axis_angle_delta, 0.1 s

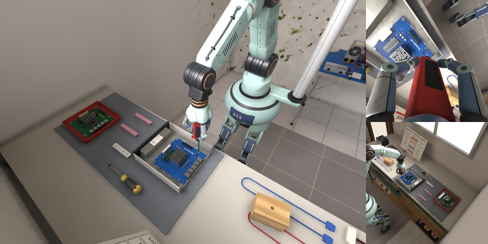R 446 -37 155, -2 3 -100, -39 92 3, 42, tips 0 -26 146, 23 20 146, -28 11 146. Base. Camera 848 213 703, -54 -44 -72, -61 79 -3

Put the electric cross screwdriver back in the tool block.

position: 0.0 0.0 0.1; rotation: -0.07 0.06 1.00 5.5; gripper: 2.7; thumb: 0.0 1.6 -0.7; index: -2.1 -2.8 -1.6; middle: 3.3 0.2 -1.3
